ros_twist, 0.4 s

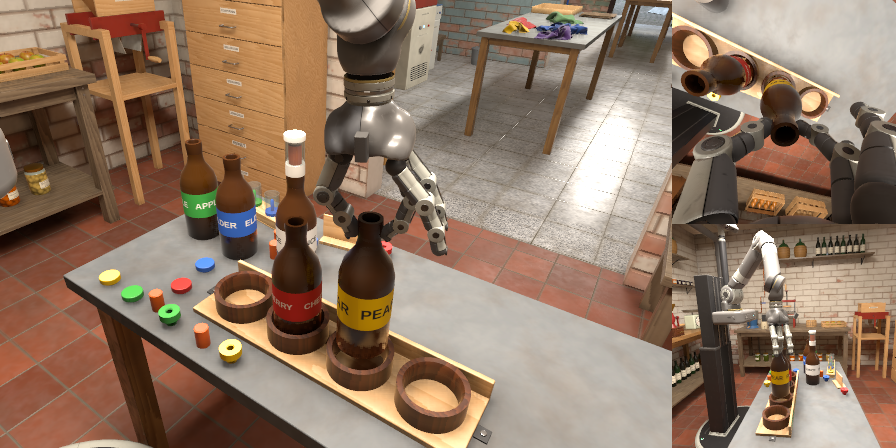R 458 -390 275, 3 -7 -100, 43 -90 7, 26, tips 0 -26 175, 30 95 176, 0 23 177, -30 95 176. Camera -15 -685 612, 68 51 -52, 61 -79 3

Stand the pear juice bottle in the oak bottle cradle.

twist: {linear: {x: 0.001, y: 0.000, z: -0.081}, angular: {x: 0.00, y: 0.00, z: 0.00}}
gripper: {position: 0.011}
thumb: {thumb_x: 0.000, thumb_y: 0.000, thumb_z: 0.000}
index: {index_x: 0.000, index_y: 0.000, index_z: 0.000}
middle: {middle_x: 0.000, middle_y: 0.000, middle_z: 0.000}
ring: {ring_x: 0.000, ring_y: 0.000, ring_z: 0.000}
